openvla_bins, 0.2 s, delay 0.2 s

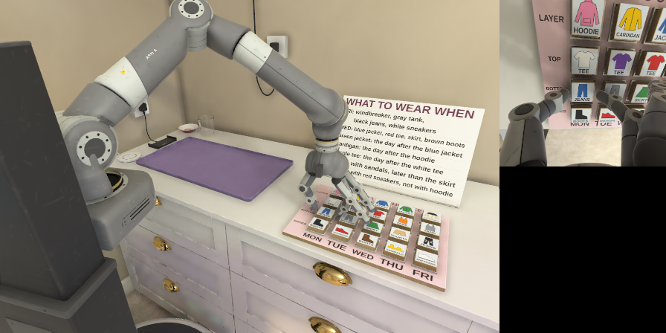R 216 112 838, 10 91 41, 85 14 -52, 49, tips 0 -37 176, 30 116 164, 0 35 178, -30 117 164. Base. Camera 533, -4 -89 -45

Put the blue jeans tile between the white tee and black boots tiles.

129 119 122 128 128 128 85 128 128 128 128 129 127 128 128 128 128 129 127 128 128 128
